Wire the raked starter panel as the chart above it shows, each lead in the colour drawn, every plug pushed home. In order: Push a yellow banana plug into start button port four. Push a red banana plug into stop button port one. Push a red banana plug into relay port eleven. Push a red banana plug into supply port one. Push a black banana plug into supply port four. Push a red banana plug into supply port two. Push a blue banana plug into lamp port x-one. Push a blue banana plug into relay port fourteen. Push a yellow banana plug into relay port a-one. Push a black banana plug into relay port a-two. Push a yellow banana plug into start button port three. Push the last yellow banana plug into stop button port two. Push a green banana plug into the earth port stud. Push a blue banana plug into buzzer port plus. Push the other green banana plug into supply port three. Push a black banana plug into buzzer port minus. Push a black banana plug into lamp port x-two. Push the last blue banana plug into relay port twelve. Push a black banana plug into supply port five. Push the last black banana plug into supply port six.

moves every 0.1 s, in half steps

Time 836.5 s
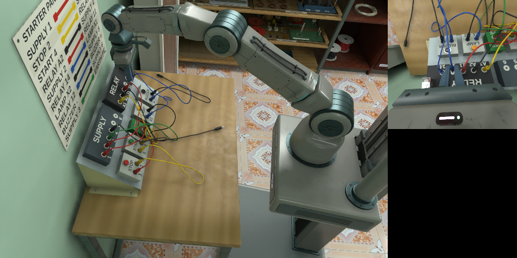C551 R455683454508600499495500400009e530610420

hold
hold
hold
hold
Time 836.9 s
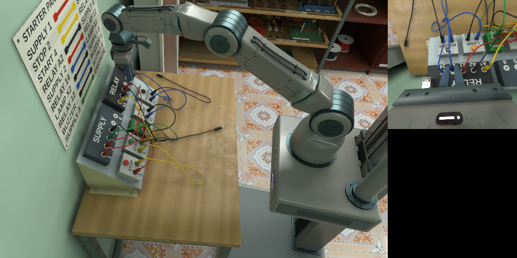C551 R455683454507600499496500400009e530610420

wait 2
R498502499
R496506500
R493508501
R493510501
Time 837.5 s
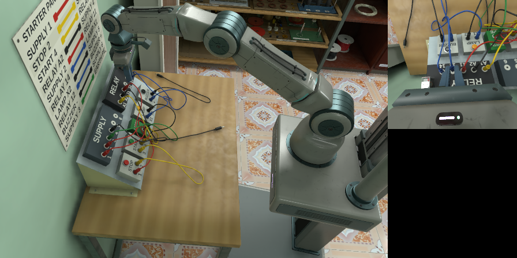C551 R454684454507600499496500400009e530611421

R495510502
R493508501
R493508501
R494510499
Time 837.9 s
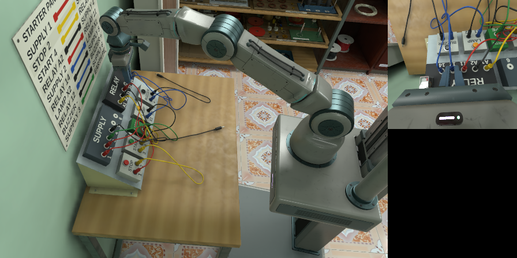C551 R452686454507600499496500400010e528614421

R493510501
R491512500
R489514499
R489514499
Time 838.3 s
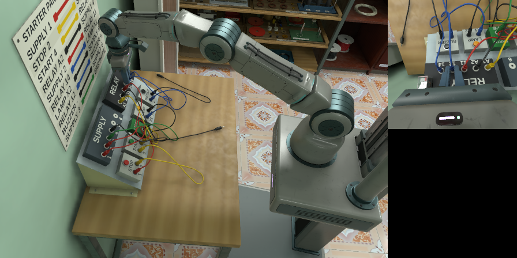C551 R451687454508600499495500400009e527617422

R488516501
R487520500
R486520502
hold
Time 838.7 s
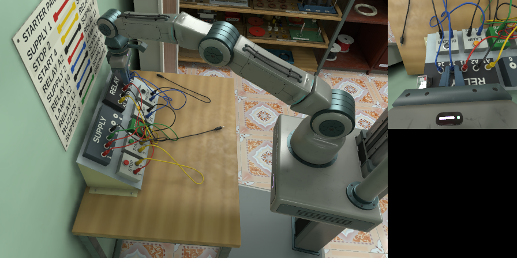C551 R451688454509600499495500400010e526620422

hold
hold
hold
R496506500
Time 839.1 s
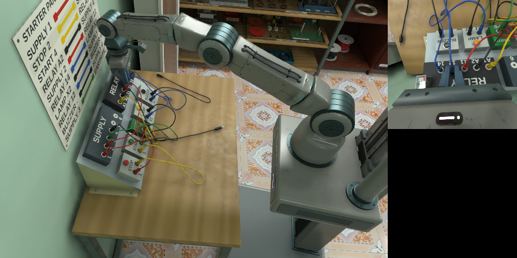C551 R450689455508600499495500400010e526621422

R500500500500500500511
hold
R500498500
hold
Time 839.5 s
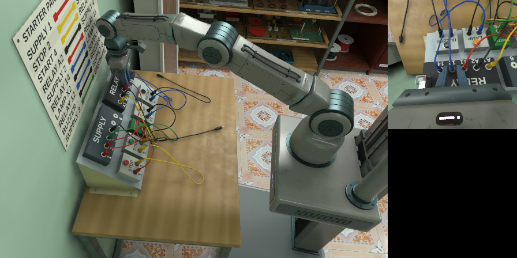C551 R450689454509600499496499400021e526620422

R500494500
R502474501
R506446501502502501500
R514424498502510501500
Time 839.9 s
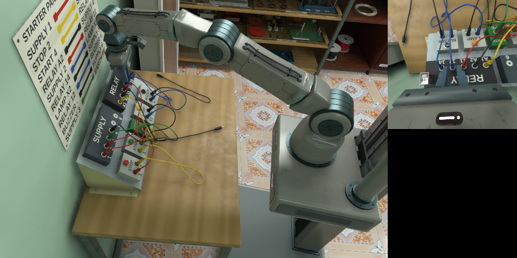C551 R451683455508600500495500400021e528617422

R521418492502522501500
R534444490500540504500
R544478486501556507500
R554494484504562511500e548408456
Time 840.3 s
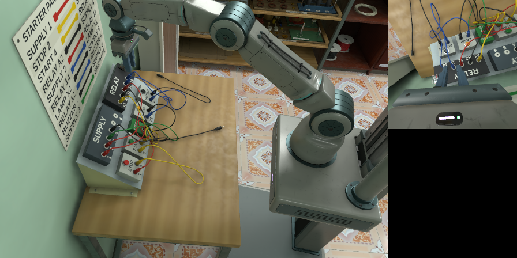C551 R456671453506600499473500404021e535601418

R559498484506562512500
R564498482507562512500
R569500482510562511500
R573500482512560512500
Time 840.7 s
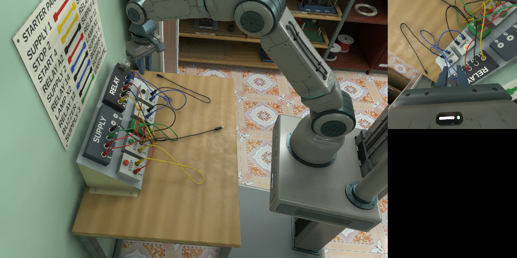C551 R471671449496600504428500430021e547583407

R577500479513560511500
R580500481516562508500
R580502481519562507500
R583506480520560505500
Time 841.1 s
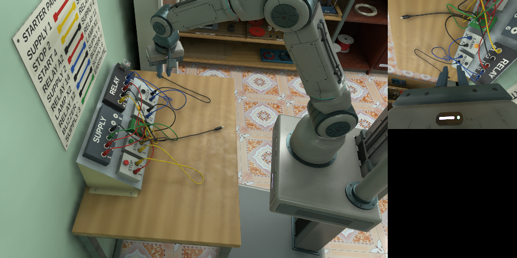C551 R488671445494598519405500469021e559573394

R585512481521560503500
R585520481521560501500
R583528480523560498500
R583536480525560494500
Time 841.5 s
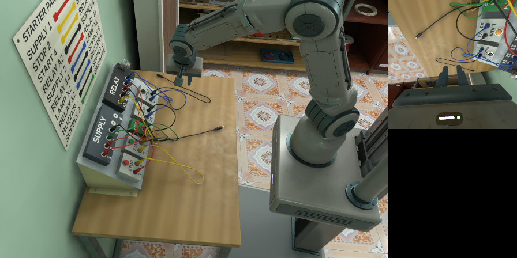C551 R506675441505594535401500513021e565570381

R580544481524558492500
R578552482523558489500
R576560481524560487500
R571568481523558484500
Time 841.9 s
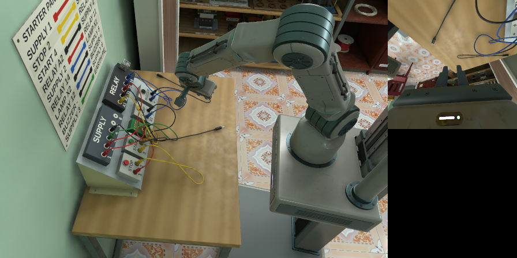C551 R524686437529585544416500554021e556579366

R565574480521558484500
R560584482518556480500
R552588483515552478500
R537582487510542483500
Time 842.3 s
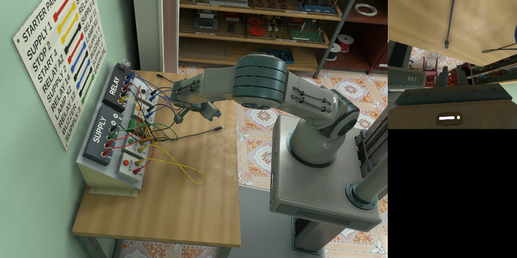C551 R536701433555574540441500581021e539600358

R525572490508530488500
R513556495503516493500
R504540497501508498500
R501520498
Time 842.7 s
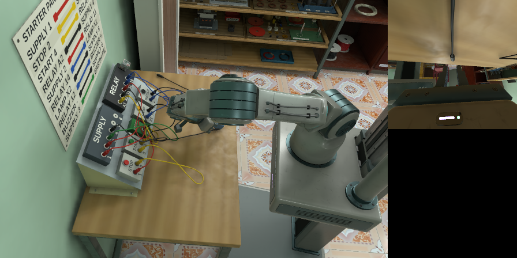C551 R540716431568567531459500591021e530613360

R500506500
hold
hold
R499502502
R497506501
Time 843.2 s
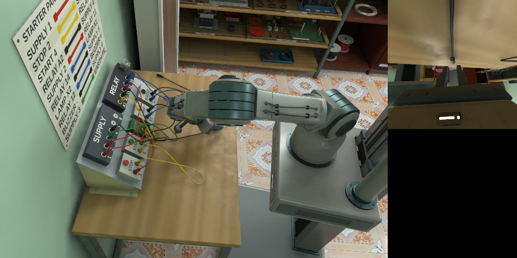C551 R540718431567567531459500591021e530614360

R495510502499500497500
R495510502
R499510502
R500510500
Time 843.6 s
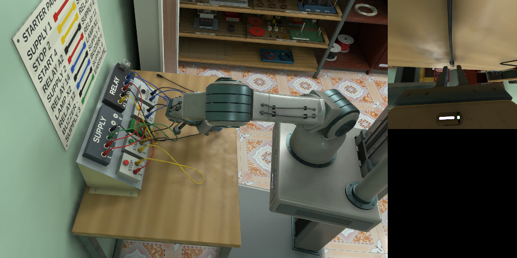C551 R540720432568566530459500591021e528616361

R500512500
R500512500
R500512500
R500512500
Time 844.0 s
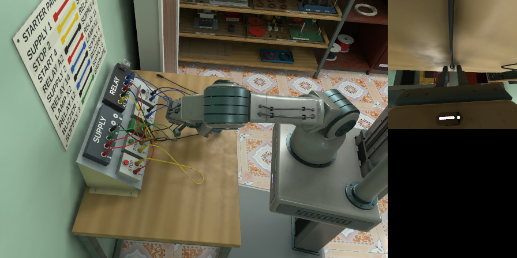C551 R540722432568566530459501591021e528618361

R500512500
R500500500
hold
hold
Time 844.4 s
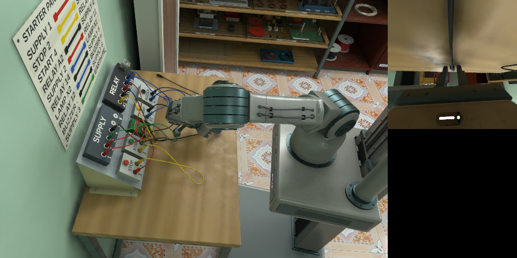C551 R539723432568566530459500591021e527618361

hold
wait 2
R500500500500500500479
hold
hold
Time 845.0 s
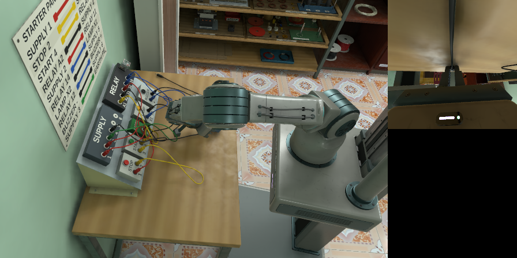C551 R540723431568566530459500591010e527618361

hold
hold
R498482499498492504500
R496456498497484507500
R494438495494470513500
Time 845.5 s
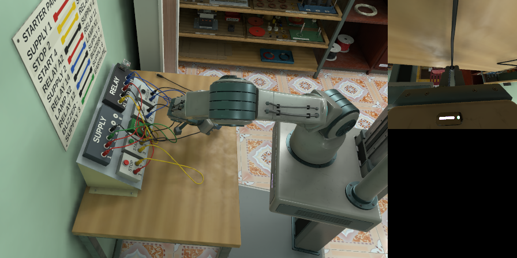C551 R539716431563570535451500587010e530613360

R489436490489452519500
R485436486483442521500
R483438485482442518500
R476446486481442516500
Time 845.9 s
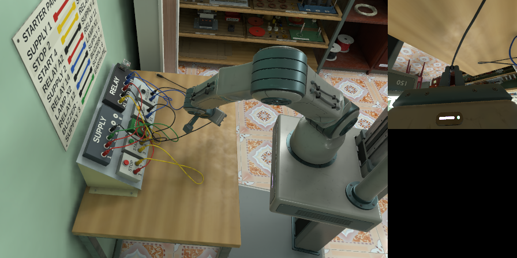C551 R535703428534582546420500560010e548591356

R468452484481440511500
R462456482482438509500
R460458481481438507500
R460458481480438504500
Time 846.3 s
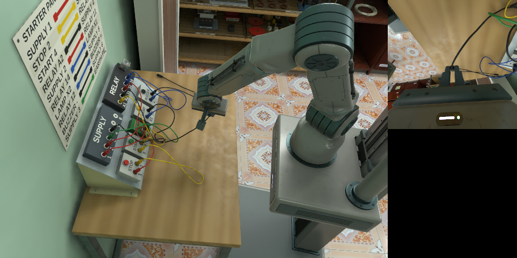C551 R527693424508590543401500517010e565574363

R460458481481438502500
R461458479480438499500
R462456477481440498500
R457458479482440496500
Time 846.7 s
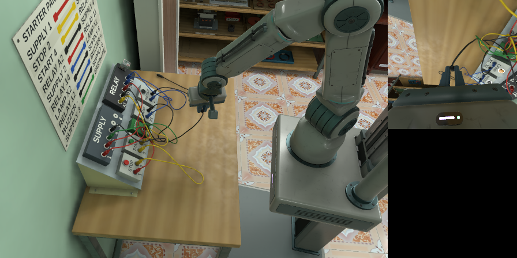C551 R519684419491595529404500471010e578564379

R447462477481438493500
R432466474482438491500
R419468475485436490500
R413470474486436487500
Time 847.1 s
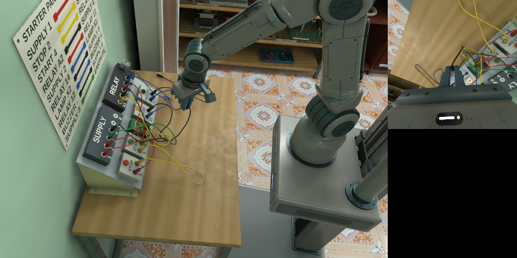C551 R503676414489599512427500431010e578563387

R410472475489436486500
R407474476489438486500
R407476477491438487500
R402484482493444486500
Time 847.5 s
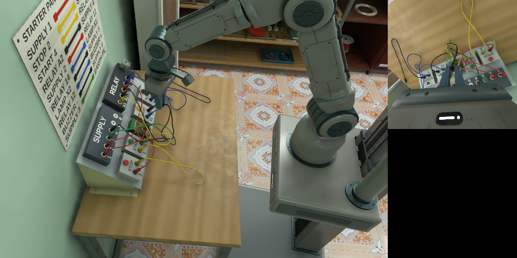C551 R483671409497600501466500406010e564570390

R397496484497454488500
R395510488498462490500
R398520491499468493500
R413534496499478497500
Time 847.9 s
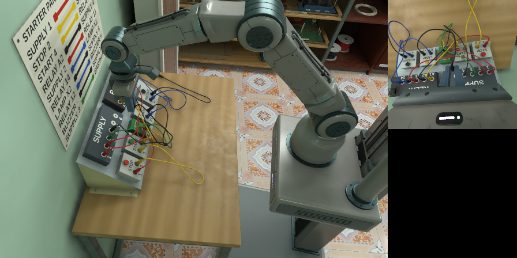C551 R461674406505600500492500400010e544585393

R433546497500488500500
R456546499
R471538500
R487524500
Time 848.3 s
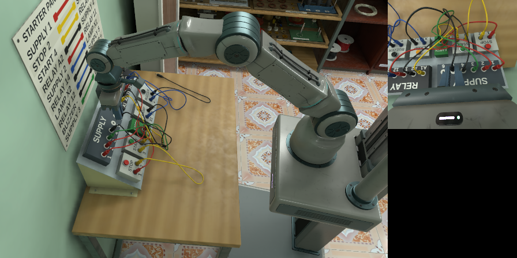C551 R453683406505600500495500400010e534597394

R496508500
R500500500
hold
hold
R499502502
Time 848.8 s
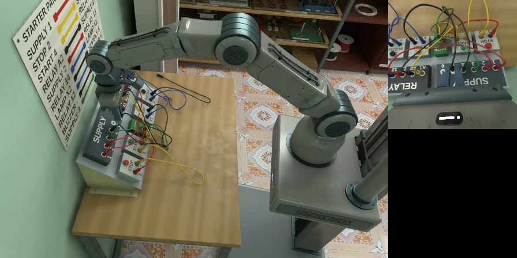C551 R452683406504600500495500400010e533597394

R497506501
R494510499
R494510499
R493508501
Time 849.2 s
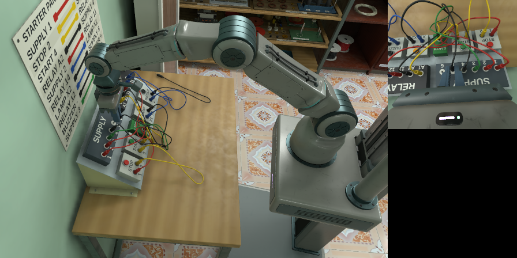C551 R451685406505600500495500400010e532599394

R493508501
R493510501
R493510501
R493510501
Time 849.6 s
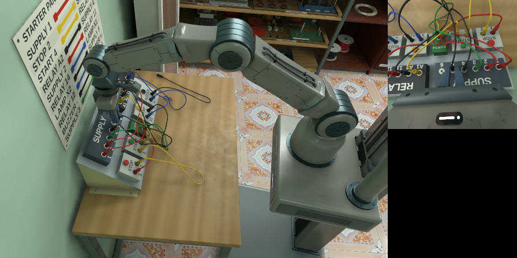C551 R450687406505600500495500400010e530601394

R491512500500500500500
R491512500
R490514502
R488516501
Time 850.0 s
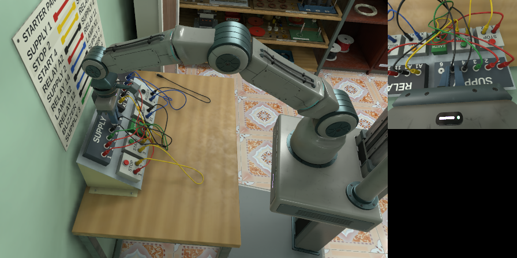C551 R449688406505600499495500400010e529603395

R486518502
R488514501
hold
hold
R495508502499500502500
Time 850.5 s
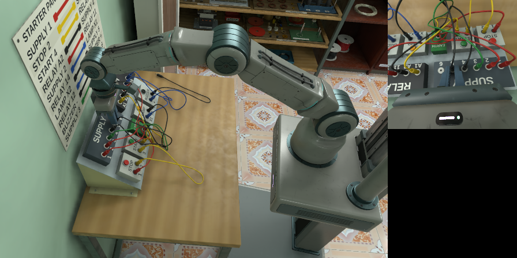C551 R449689406506600499495500400010e528605395

R499502502500500500511
R500500500
R500494500500500500500
R503470499
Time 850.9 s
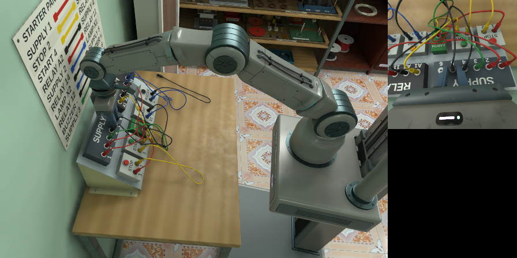C551 R448688406506600499495500400021e528605395

R505448503
R510424511
R513418528
R513442562501502503500
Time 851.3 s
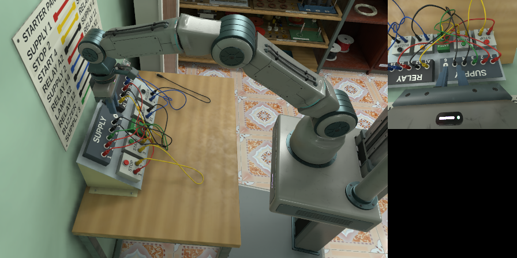C551 R450674409506600499495500400021e532599396

R512474590500504504500
R512492601500504504500
R511496603499504506500
R513496604501504507500
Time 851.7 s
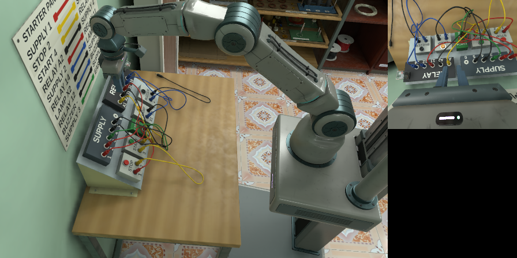C551 R452670429502600499492499400021e535597406

R514498604501504507500
R518502602502506510500
R523508600503510517500
R529512598503512521500
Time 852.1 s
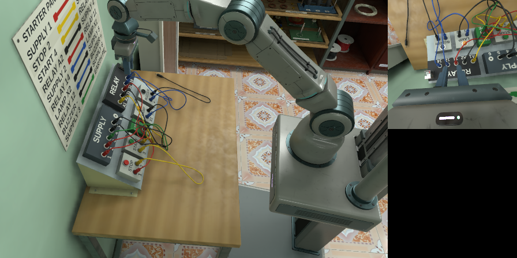C551 R456671451494600500487500401021e539595416

R533514598504514524500e535472530
R531518597506514525500
R533524593508516526500
R535540585507516528500
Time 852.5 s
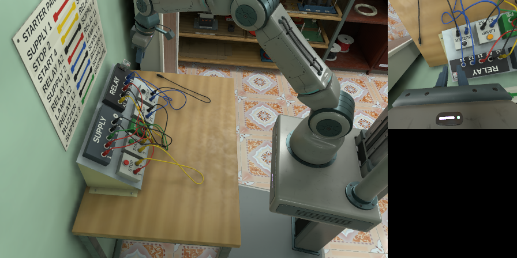C551 R463675472476597506477500403021e546590423

R535554579508516530500
R535562575511518532500
R534564572512518530500
R533566569512518530500
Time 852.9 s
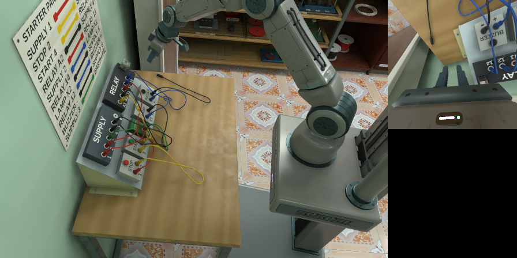C551 R470688489456588516465500406021e554588433

R532570568514518531500
R526578561517516530500
R515582552516514527500
R506578538513510524500
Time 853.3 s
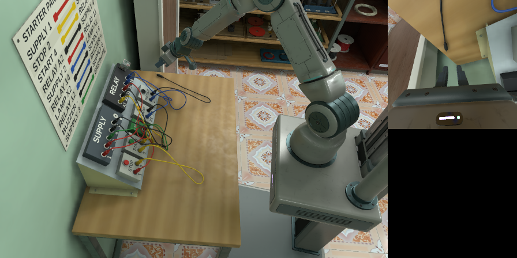C551 R475702500443576530454500411021e565598456

R501568525509506518500
R500552513506504512500
R500538504
R500520500
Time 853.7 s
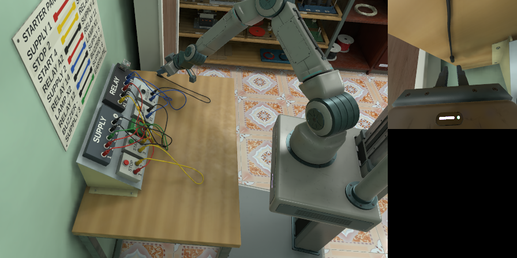C551 R476716506436568537450500413021e571612469

R498506499
hold
hold
hold
R503504499
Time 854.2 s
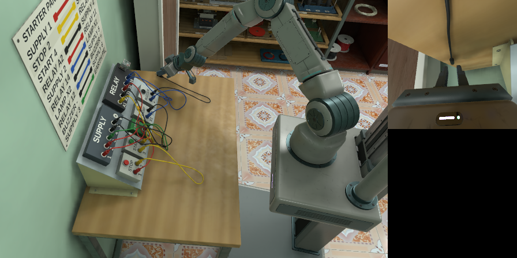C551 R475717506436567537450500413021e571612469

R503508499501502503500
R501512498
R501512498
R500510500
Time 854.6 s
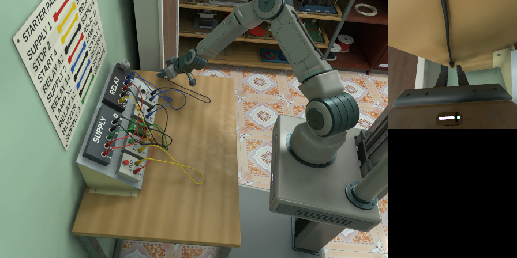C551 R476719505436567538449500414021e572615470

R500510500
R500512500
R500512500
R500512500
